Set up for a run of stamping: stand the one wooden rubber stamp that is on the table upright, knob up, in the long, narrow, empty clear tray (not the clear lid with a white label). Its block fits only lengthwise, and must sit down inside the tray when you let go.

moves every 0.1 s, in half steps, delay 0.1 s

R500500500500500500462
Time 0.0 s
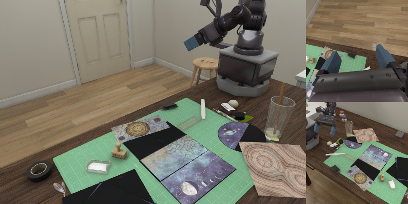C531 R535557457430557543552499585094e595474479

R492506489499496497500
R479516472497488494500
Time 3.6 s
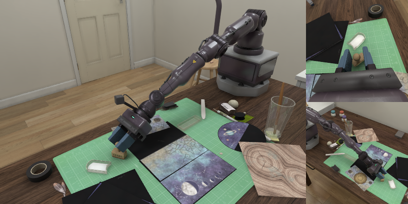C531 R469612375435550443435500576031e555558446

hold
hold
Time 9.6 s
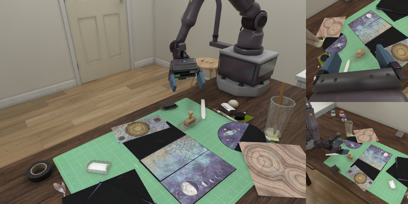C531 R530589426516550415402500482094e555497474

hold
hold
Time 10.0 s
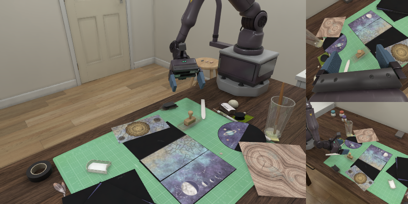C531 R530589426516550415402500482094e555497474

hold
hold
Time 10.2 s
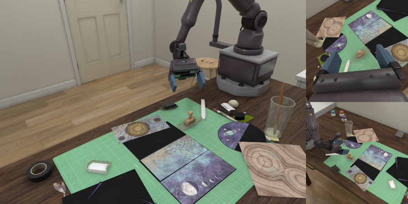C531 R530589426516550415402500482094e555497474

done
